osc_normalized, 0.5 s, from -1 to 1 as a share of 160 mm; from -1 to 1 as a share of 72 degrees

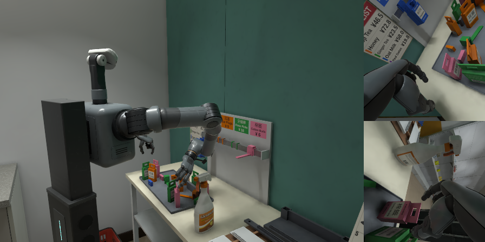R 345 -178 133, -51 39 -77, -70 -71 10, 43, tips 17 6 124, 27 86 125, 6 44 75, -13 40 66. L 542 278 151, 13 12 -98, -70 71 -1, 28, tips 17 -16 124, 26 -76 125, 6 -44 75, -13 -40 66. Base. Camera -526 -975 667, 74 65 -18, 66 -75 -2

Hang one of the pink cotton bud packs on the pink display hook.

[-0.004, 0.000, -0.228, 0.000, 0.000, 0.000, 0.34, 0.000, 0.053, 0.000, -0.008, -0.058, 0.000, 0.000, 0.000, 0.000, 0.000, 0.000, 0.000, 0.000, 0.000, 0.000, 0.000, 0.000, 0.000, 0.42, 0.000, 0.000, 0.000, 0.000, 0.000, 0.000, 0.000, 0.000, 0.000, 0.000, 0.000, 0.000, 0.000, 0.000, 0.000]
